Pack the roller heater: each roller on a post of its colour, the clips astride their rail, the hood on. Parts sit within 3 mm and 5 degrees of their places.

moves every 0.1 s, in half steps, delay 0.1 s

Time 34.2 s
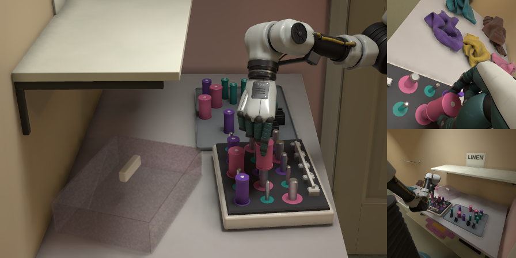C528 R534672544500600500478500402018t515524624i516569625m507545563r490542556l478541551e609639597

R503534500
R503536500
R503534500
R503526500
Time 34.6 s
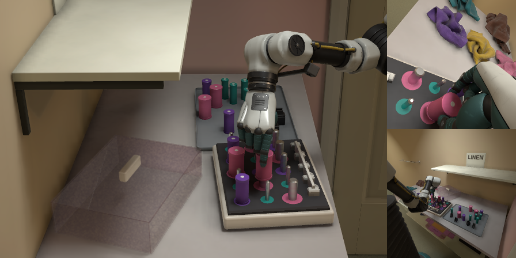C528 R534680544500600500478500402018t515524624i516569625m507545563r490542556l478541551e610640597

R503516500t501510498i501490498r500501499
R503506500t500503499i500497499r500501500
R503500500t500499500i500501500r500499500
R503498500t500497500i500503500r500499500
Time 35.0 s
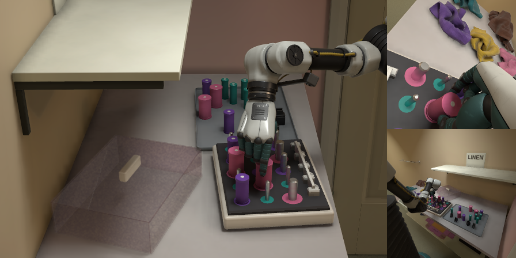C528 R534684544500600500478500402019t515523624i515570625m507545563r490543556l478541551e611640597

Rt500495500i500505500
Rt500494500i500506500m500499505r500499504l500500503
Rt500497500i500504500m500498507l500499503
R501492498m499499508r500499507l501498506
